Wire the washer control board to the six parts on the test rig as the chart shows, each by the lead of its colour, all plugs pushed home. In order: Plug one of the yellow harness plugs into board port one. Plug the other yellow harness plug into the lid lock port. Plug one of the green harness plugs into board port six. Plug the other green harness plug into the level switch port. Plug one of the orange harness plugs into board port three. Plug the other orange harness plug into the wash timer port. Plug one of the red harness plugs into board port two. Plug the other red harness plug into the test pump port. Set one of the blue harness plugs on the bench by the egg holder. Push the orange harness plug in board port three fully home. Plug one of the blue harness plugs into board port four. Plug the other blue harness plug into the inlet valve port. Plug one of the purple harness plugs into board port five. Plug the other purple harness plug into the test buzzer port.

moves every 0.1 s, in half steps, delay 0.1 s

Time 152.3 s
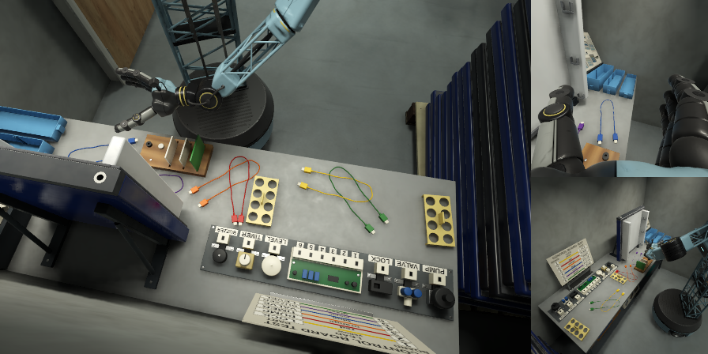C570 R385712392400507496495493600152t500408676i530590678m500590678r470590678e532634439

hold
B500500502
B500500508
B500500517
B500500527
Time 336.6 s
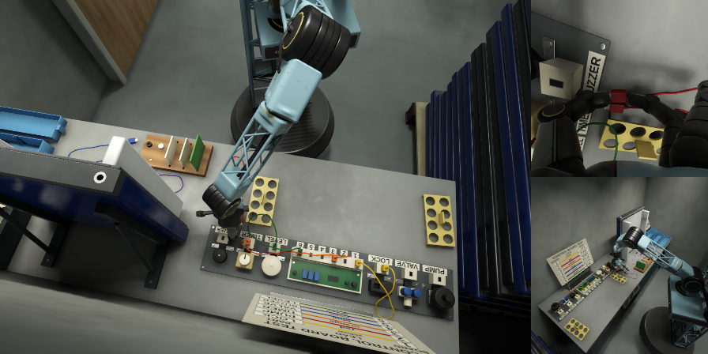C570 R466782317500600505490495599024t500475658i530625657m500522660r470625657e525634374

Rt500504500m500499500
Rt500499499m500498499
Rt500500499i500496504m500495498r500497503
Rt500501498i500493506m500493496r500493506
Ri500493506r500493506
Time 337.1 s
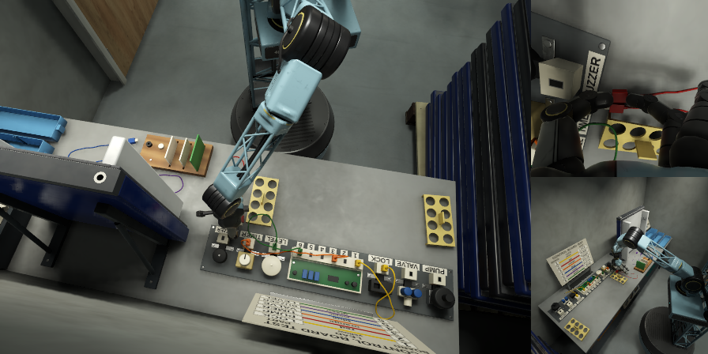C570 R466782317500600505490495599019t500478657i530624657m500520660r470625657e525634374

Rt500503498i500492506m500493497r500492506
Ri500492506r500492506
Rt500504499i500492506r500492506
Ri500492505r500492505
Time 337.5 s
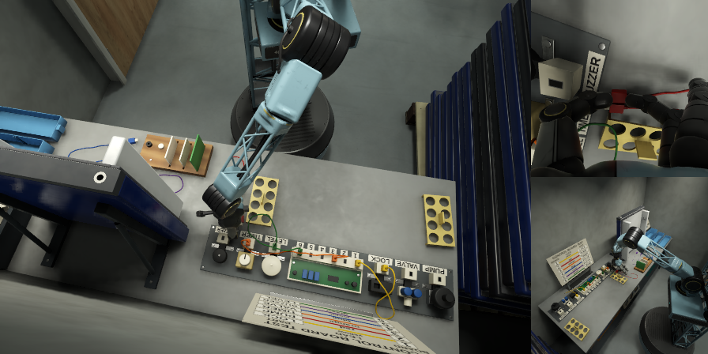C570 R466782317500600505490495599019t500477657i530615665m500519659r470615665e525634374

Ri500492505r500492505
R500502502i500492505r500492505
R499502508i500492504r500492504
R498500516
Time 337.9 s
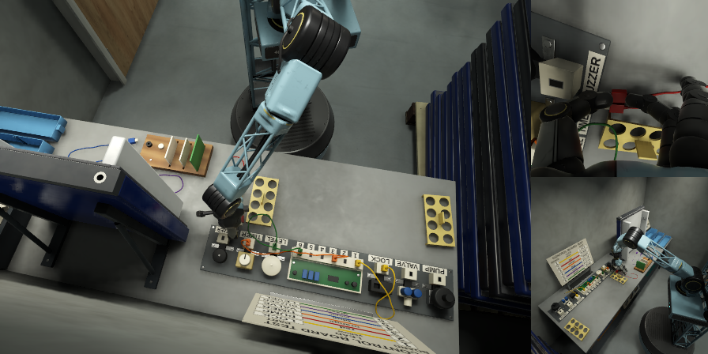C570 R466782317500600505490495599018t500478657i530605672m500519660r470605671e525634374

R495500526500498500500
R493500531i500495502m500492497r500495502
R491498535500500500500
R484498537500506500500
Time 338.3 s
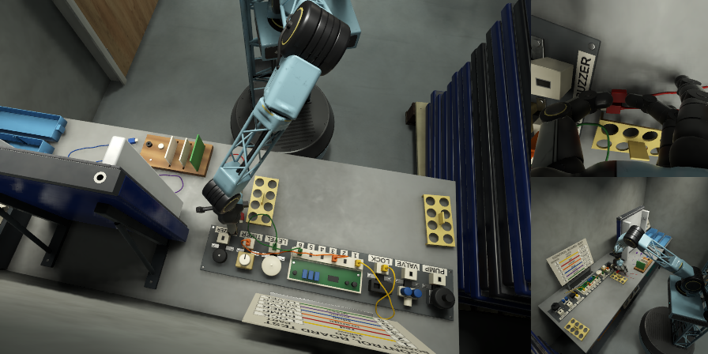C570 R466782321500600505490495599018t500477658i530598675m500519660r470598675e524632376

R476498538500508500500
R466500537500512500500
R460500534500518500500
R455500528500522500500
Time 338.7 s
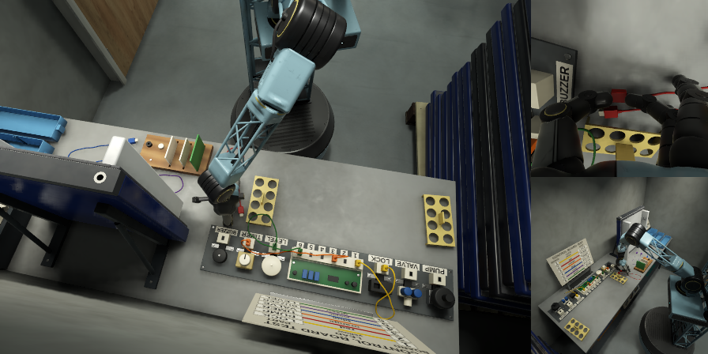C570 R461782329500600505495495600018t500477658i530595676m500519660r470595676e521629377

R450500521500524500500
R446500517500528500500
R446500515500530502500
R450500513500526502500
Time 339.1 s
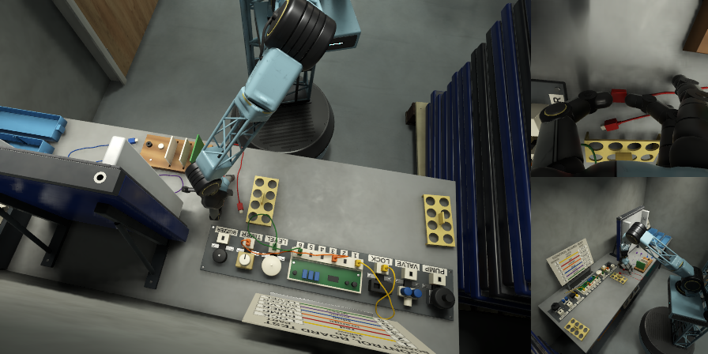C570 R452782333501600505512495599018t500477658i530595676m500519660r470595676e516630377

R459502510500522500500
R469502507500516500500
R483502504
R494502503500502500500
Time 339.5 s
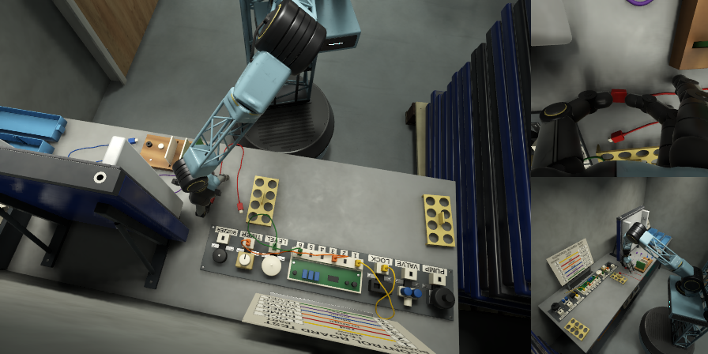C570 R443782336502600505528495596018t500477658i530595676m500519660r470595676e512632375

hold
hold
hold
Rm500494498
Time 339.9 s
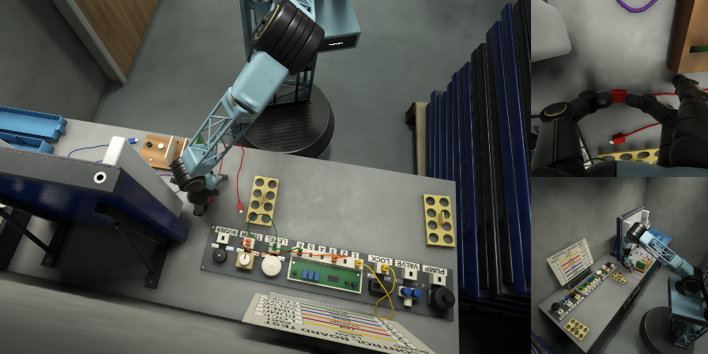C570 R442782336502600505529495596018t500477658i530595676m500519660r470595676e511632375

Rt500501499m500498499
Rt500499500m500501500
hold
Rt500498500
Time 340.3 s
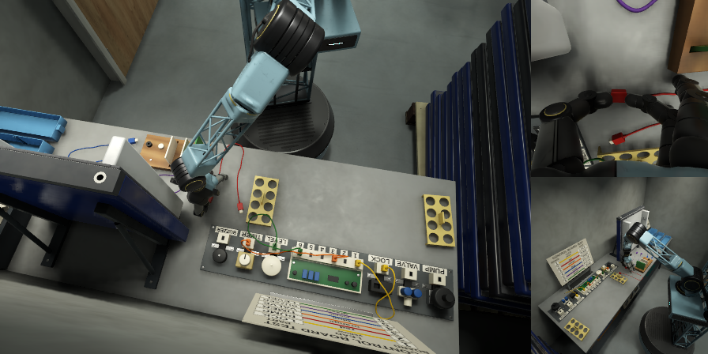C570 R442782336502600505529495596019t500477658i530595676m500519660r470595676e511632375

Rm500502500
Rt500496500m500504500
Rt500492500i500510495m500509500r500510495
Rt500491501i500519489m500507500r500519489
Rt500492501i500520488r500520488
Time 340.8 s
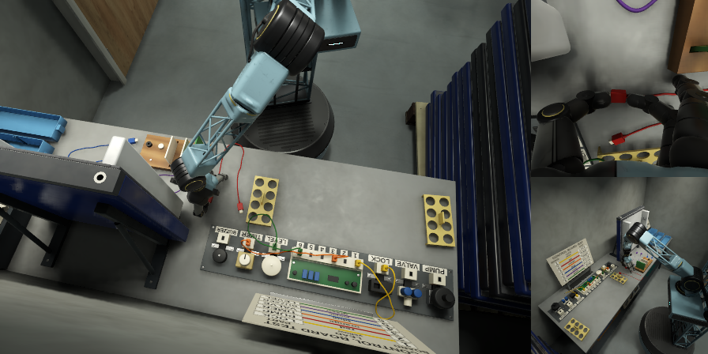C570 R442782336502600505529495596027t500473658i530597675m500523660r470597675e511632375

Ri500518488m500501500r500518488
Ri500511492r500511492
Rt500499500i500508494r500507494
Rt500503500r500504496
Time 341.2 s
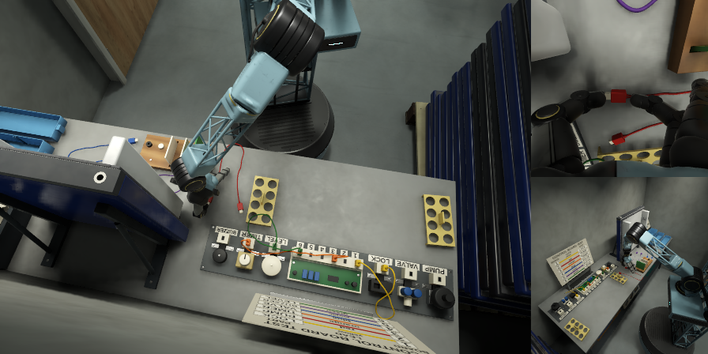C570 R442782336502600505529495596038t500466658i530620661m500527660r470620661e511632375

Rt500504500
Rt500504500i500501499
hold
Rr500501500
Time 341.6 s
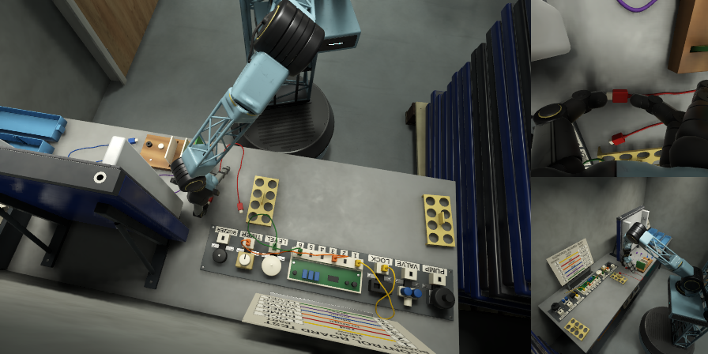C570 R442782336502600505529495596035t500469658i530624658m500527660r470624657e511632375

hold
hold
R500488500
R502474502
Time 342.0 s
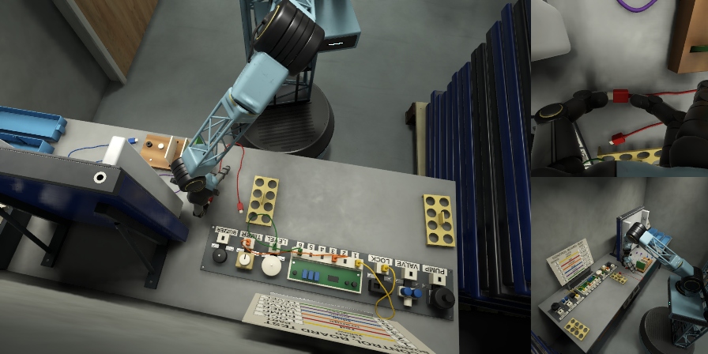C570 R442782336502600505529495596034t500470658i530624657m500527660r470625657e511632375

R501454506502496502500
R503440514503488506500
R506426525503476510500
R510416537503466512500
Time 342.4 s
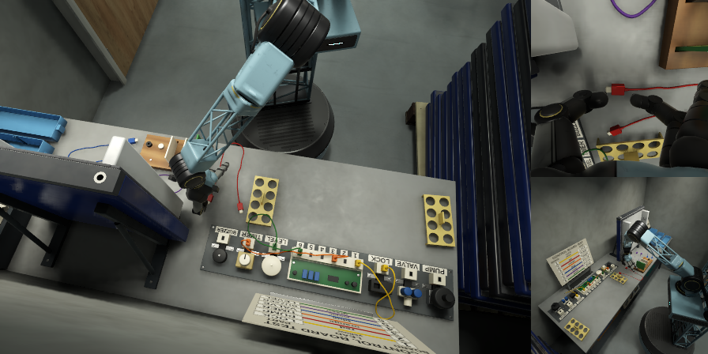C570 R442774337500600506526495597034t500470658i530624657m500527660r470625657e514627378

R511414549502456516500
R512420557502448520500
R514428562500442522500
R512436559498440520500
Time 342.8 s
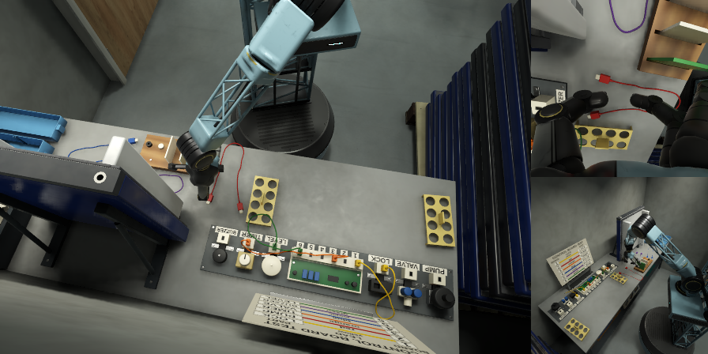C570 R444758346488599504498495600034t500470658i530624657m500527660r470625657e523611390

R511448551498438516500
R508460541499438512500
R506474525497438508500
R502484516498438504500
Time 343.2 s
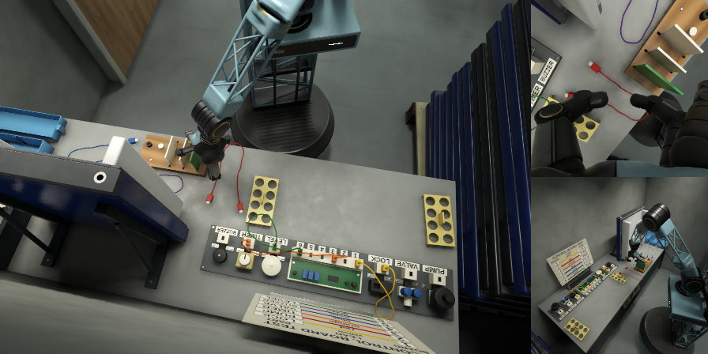C570 R446747357476597494456495590034t500470658i530624657m500527660r470625657e524594406

R499494508500440502500
R500498504500442500500e432474540
R500498500500446500500
R498498502500446500500e443486531
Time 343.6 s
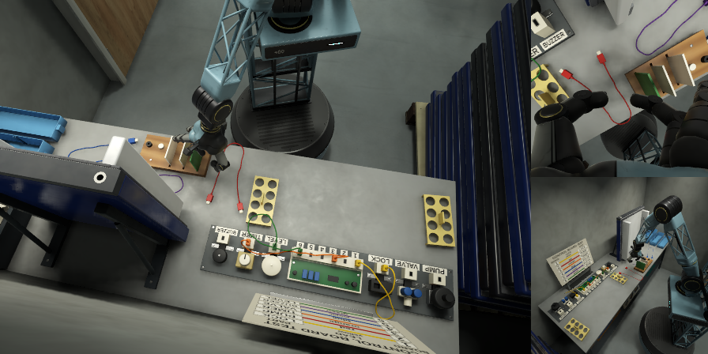C570 R447745359479596484423494564034t500470658i530624657m500527660r470625657e512586417

R498498502500446500500e447488527
R498500502500444498500e447492523
R498500502500444498500e450494521
R498500502498444498500e447496523
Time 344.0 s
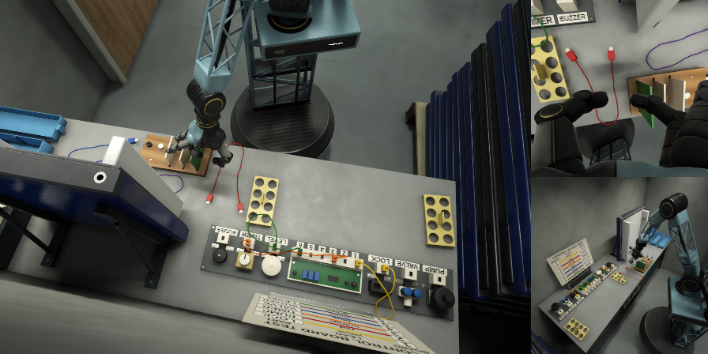C570 R447745359485596477405493530034t500470658i530624657m500527660r470625657e501584422

R498500500498446498500
R498500500498442498500
R498500500500438498500
R498500502500436498500
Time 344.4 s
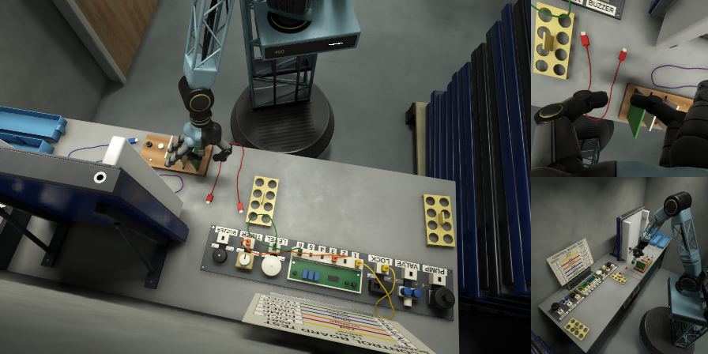C570 R446745359496596473401493491034t500470658i530624657m500527660r470625657e491583426

R498500500500436500500
R498500500498436500500
R498498500498436498500
R496498500498438498500
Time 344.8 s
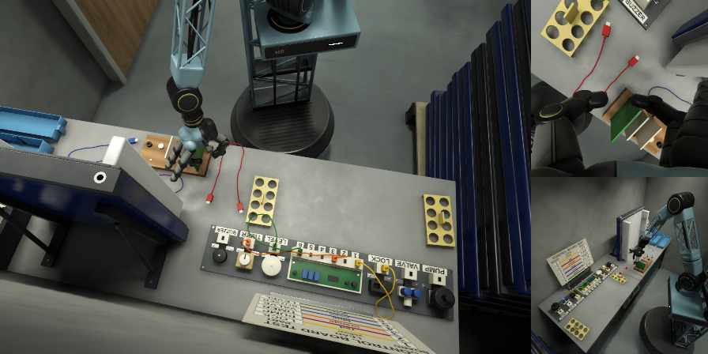C570 R446745359507596474415492449034t500470658i530624657m500527660r470625657e480585430

R498500498500438498500
R500502498500436498500
R500500498500436500500
R496500500500436500500
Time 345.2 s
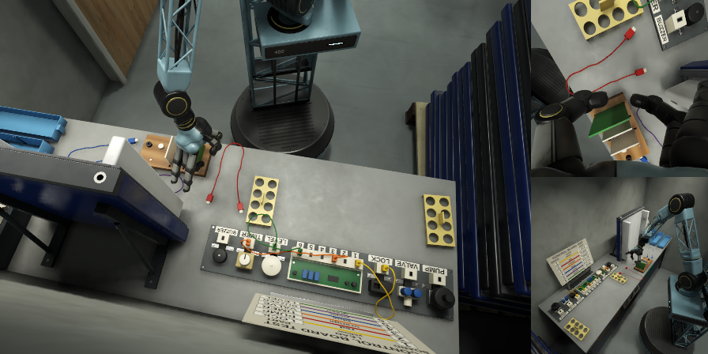C570 R446745358518596480445493417034t500470658i530624657m500527660r470625657e472587430

R498500498500436500500
R498500498500436498500
R500500498500438498500
R500500498500438500500
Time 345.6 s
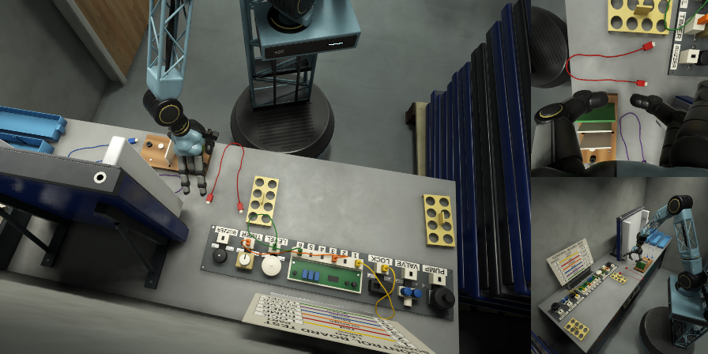C570 R446745359525596490487493401034t500470658i530624657m500527660r470625657e467590429

R500502496498438500500
R501506492498440504500
R499512488495442510500
R502520480490446517500
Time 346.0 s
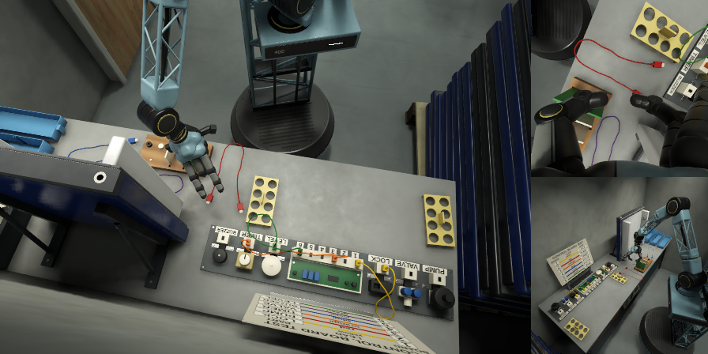C570 R446746358526596500530492405034t500470658i530624657m500527660r470625657e463594426

R501528472484448525500
R497536466475452530500
R498544464469456531500
R498548462463458531500
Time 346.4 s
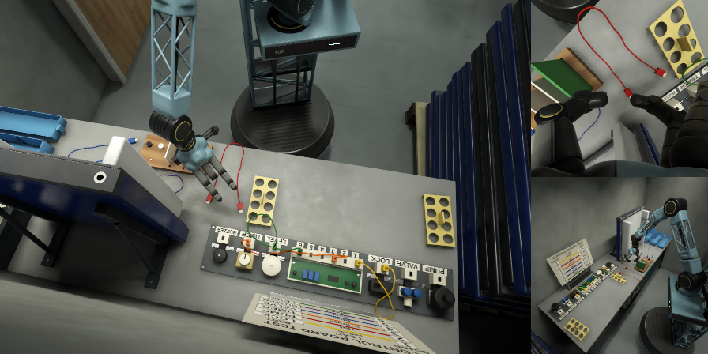C570 R445751353512599498564490424034t500470658i530624657m500527660r470625657e465595423

R496550459459460530500
R494550459457460528500
R494552463457462524500
R495554467462466516500
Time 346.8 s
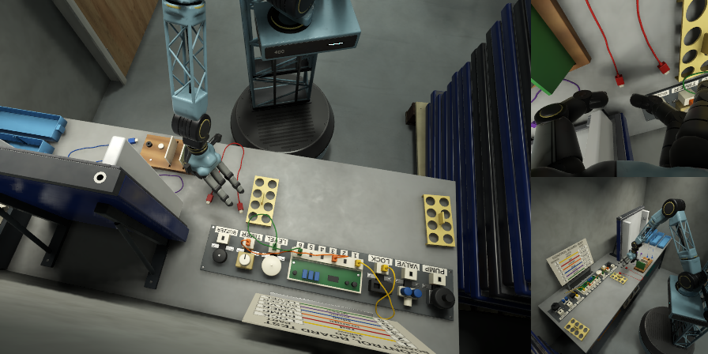C570 R444761344496596474585489449034t500470658i530624657m500527660r470625657e464597421

R497556474467474511500
R498552482473482507500
R497548492481488504500
R498534496
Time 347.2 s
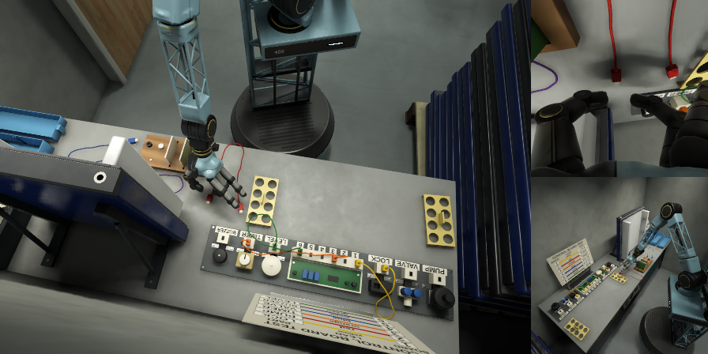C570 R443772338495588453594489469034t500470658i530624657m500527660r470625657e453607418

R498524500
R500512500
hold
hold
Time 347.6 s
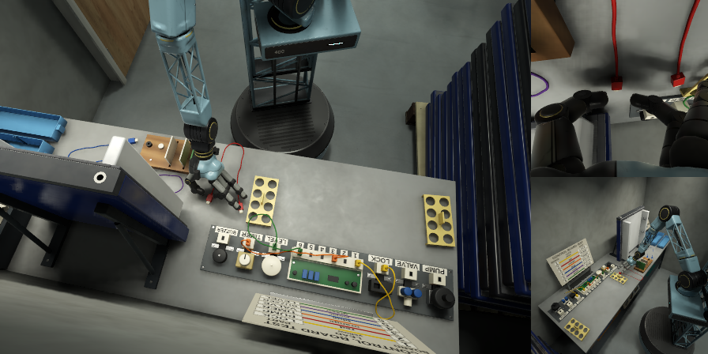C570 R443777337496586449595488472034t500470658i530624657m500527660r470625657e449611415

R500500500
hold
R500502500
R500506502500498500500
R498508504
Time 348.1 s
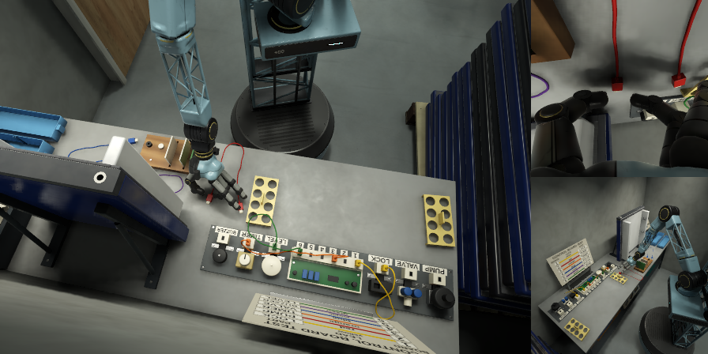C570 R443778337496586449595488472034t500470658i530624657m500527660r470625657e449612415

R497510506500498500500
R498510504
R500512502
R500512500
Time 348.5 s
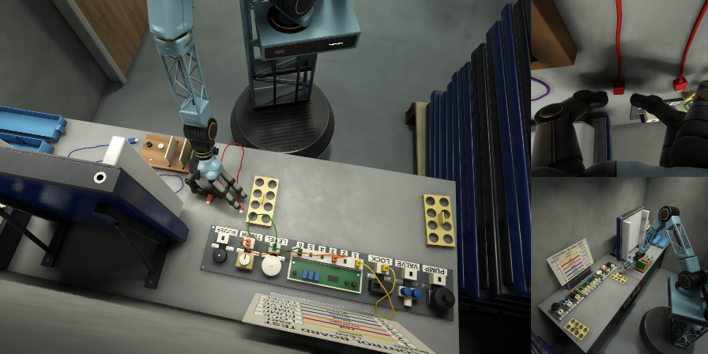C570 R442780338497586449596488473034t500470658i530624657m500527660r470625657e447613415

R502512500
R500512502
R500514502
R500514502
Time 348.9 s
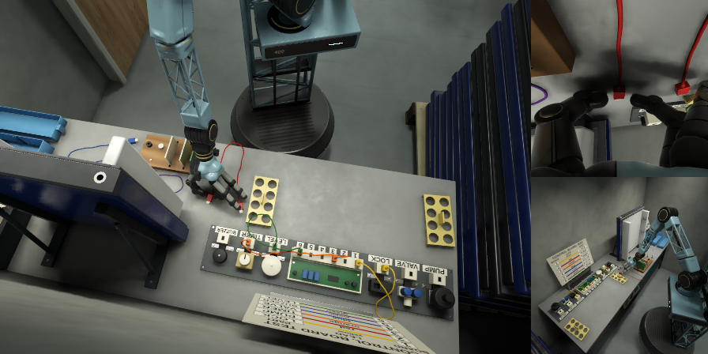C570 R442782338497586449596488473034t500470658i530624657m500527660r470625657e447615414

R500512500
R500510500
R502498500
hold
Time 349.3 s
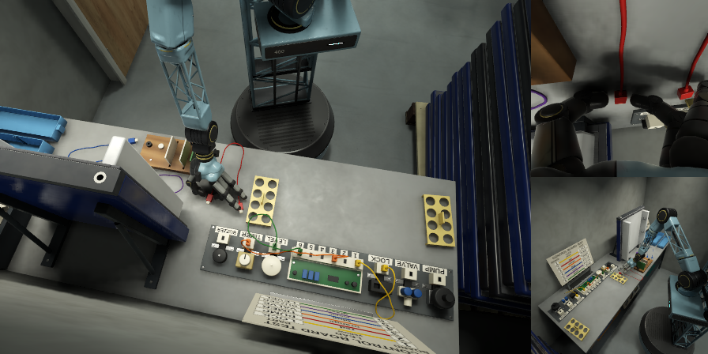C570 R442784338496586449596488473033t500471657i530624657m500527660r470625657e447617412

hold
hold
hold
R500500500
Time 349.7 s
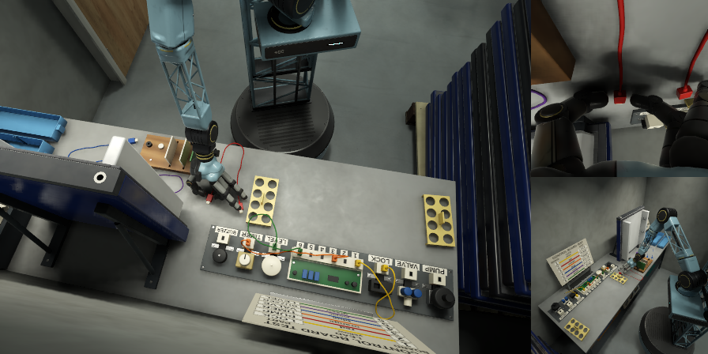C570 R442784338496586449596488473033t500470658i530624657m500527660r470625657e447616413

Rt500502500m500497500
Rt500505500m500495500
hold
Rt500504500m500495500
Rt500503500m500495500
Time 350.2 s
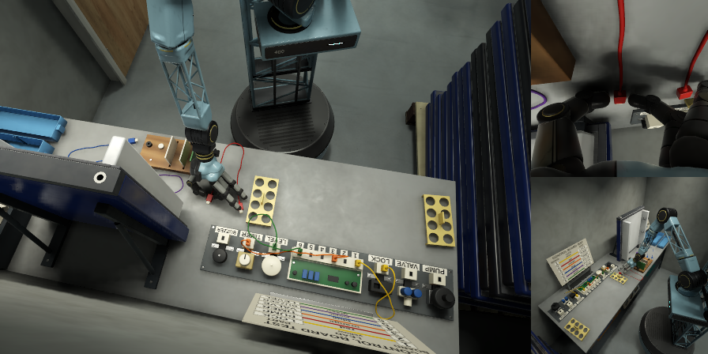C570 R442784338496586449596488473026t500474658i530624657m500523660r470625657e447616413

R500500500t500503500m500495500
Rt500503500m500495500
Rt500504499m500495500
Rt500499500m500499500
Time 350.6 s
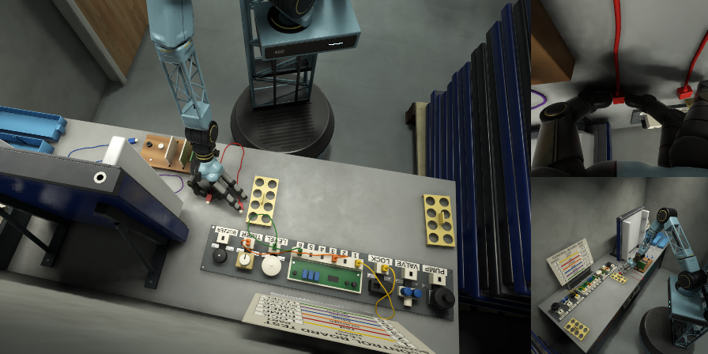C570 R442784338497586449596488473018t500477658i530624657m500518660r470625657e447616413

Rt500505497i500498502m500491495r500498501
Rt500512493i500494505m500481488r500495504
Rt500518489i500493506m500472481r500493506
Ri500492506m500474482r500492506
